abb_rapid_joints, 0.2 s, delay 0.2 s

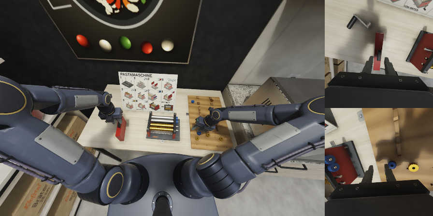R joints 58 33 39 128 -44 28 30, 335 -253 907, 7 32 -94, -27 -91 -33, 32. L joints -10 19 -18 120 -21 42 10, 375 257 996, 0 0 -100, 2 -100 0, 32. Torso joints 592. Base. Head -3 55. Camera 44 -5 1595, 57 -3 -82, -6 -100 0
T_ROB_R: MoveAbsJ [58.1,32.7,38.7,127.8,-44.1,28.4,30.3], vmax, fine, tool0;
T_ROB_R: g_MoveTo 32.3;
T_ROB_L: MoveAbsJ [-10.2,18.8,-17.5,119.6,-21.4,42.2,10.5], vmax, fine, tool0;
T_ROB_L: g_MoveTo 32.0;
Set_torso [592.0];
Set_base [0.0,0.0,0.0];
Set_head [-3.4,54.9];

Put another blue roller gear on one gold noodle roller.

T_ROB_R: MoveAbsJ [38.2,28.5,23.0,130.2,-59.8,31.3,53.4], vmax, fine, tool0;
T_ROB_L: MoveAbsJ [-10.1,18.8,-17.5,119.6,-21.4,42.2,10.4], vmax, fine, tool0;
Set_base [-0.1,-0.1,0.0];
Set_head [-3.3,54.9];
